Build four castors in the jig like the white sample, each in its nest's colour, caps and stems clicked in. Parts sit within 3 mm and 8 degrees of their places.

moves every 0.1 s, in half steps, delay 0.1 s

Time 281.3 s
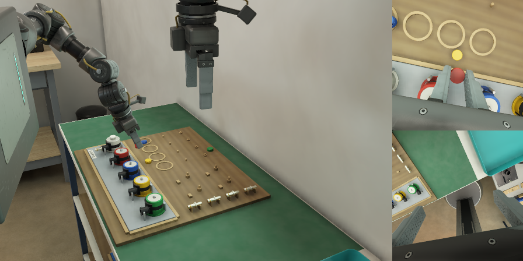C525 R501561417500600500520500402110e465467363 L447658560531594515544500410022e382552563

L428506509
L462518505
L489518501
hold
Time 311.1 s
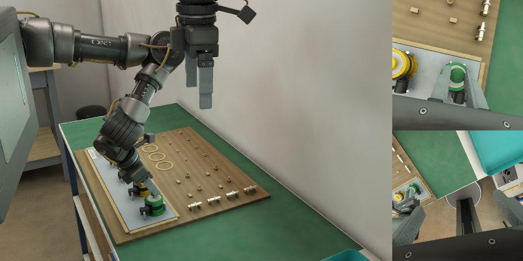C525 R501561417500600500520500402110e465467363 L470659487545587522544500410022e479563504

L496500497
L496506497e506504477
L497512499e501506488
L500516500e496510500
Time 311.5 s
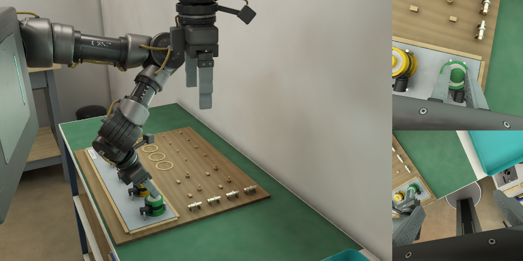C525 R501561417500600500520500402110e465467363 L470660487545587522544500410022e479564502

L500518500e489514514
L500522500500500500500e487520515
L500522500
L500522500
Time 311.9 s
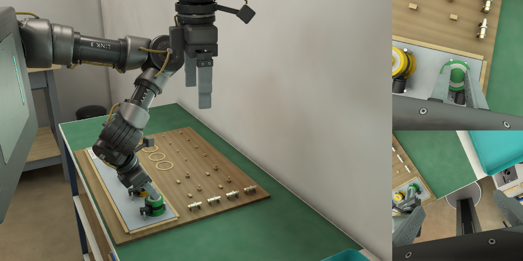C525 R501561417500600500520500402110e465467363 L470662487545586522544500410022e479565502

hold
L500514500
L500508500
L500506500
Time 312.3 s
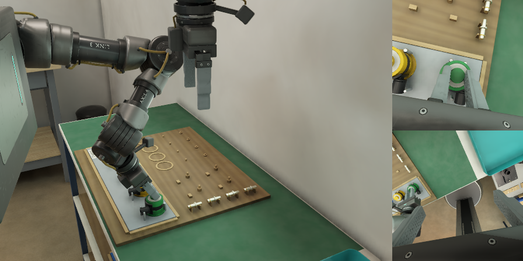C525 R500561417500600500520500402110e465467363 L470662487546586522544500410022e479566503

hold
hold
hold
hold
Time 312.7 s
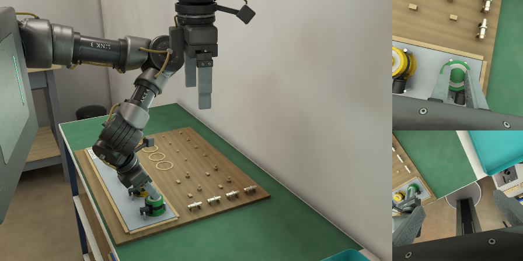C525 R501561417500600500520500402110e465467363 L470662487545586522544500410022e479566502

L500500500
L500496500
L500494500
hold
